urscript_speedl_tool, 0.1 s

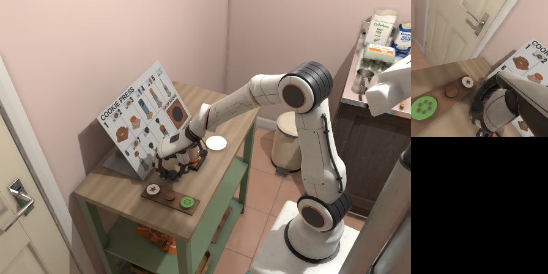R -122 1021 896, 0 100 0, -100 0 4, 30, tips 22 42 176, 33 94 178, 9 93 177, -14 60 80, -31 59 72. Base. Camera 1057, 0 68 73, 100 0 0

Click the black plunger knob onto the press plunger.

speedl(in_tool([-0.014, -0.002, -0.192, 0.00, 0.00, 0.00]), a=5)
rq_move(226)
set_thumb([0.000, 0.010, 0.000])
set_index([-0.001, -0.011, 0.000])
set_middle([0.004, -0.010, -0.001])
set_ring([0.004, 0.015, -0.008])
set_little([0.000, 0.000, 0.000])
set_base([0.000, 0.000, 0.00])
